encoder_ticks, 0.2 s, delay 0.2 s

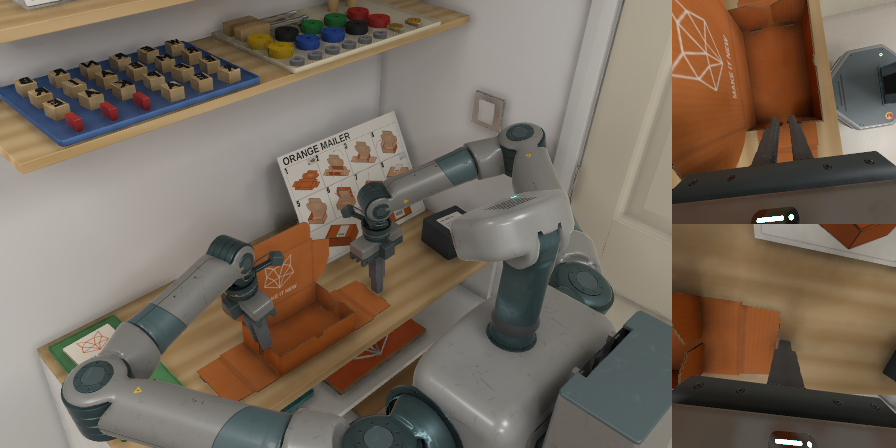R joints 104 48 -117 112 -89 76 -116, 558 -296 13, 0 -9 -100, -3 -100 9, 0. L joints 83 31 -82 107 89 -83 -16, 569 52 61, 1 -23 -97, -100 3 -2, 18. Torso joints 581. Base. Camera -249 641 1055, 59 -57 -57, -69 -72 2
3233,2590,718,3318,1030,2912,727,0,2997,2397,1120,3270,3059,1100,1867,18,581,0,0,2048

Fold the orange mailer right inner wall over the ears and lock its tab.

3232,2584,726,3317,1040,2909,729,0,2986,2393,1111,3264,3053,1103,1862,23,579,0,0,2048
